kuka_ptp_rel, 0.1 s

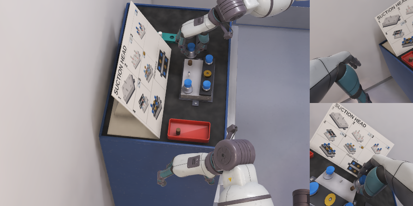R joints 12 106 45 113 87 -70 39, 689 -433 1085, 3 -1 -100, 100 -4 3, 20, tips 21 37 153, 34 78 154, 9 78 154. L joints 146 46 -74 116 80 -97 67, 682 124 1140, 0 0 -100, -100 0 0, 119, tips 22 14 152, 30 -130 154, 6 -130 154. Torso joints 268. Base. Camera 709 729 2489, 6 -54 -84, -100 -8 -2

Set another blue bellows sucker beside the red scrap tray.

R: GRIP(5.6)
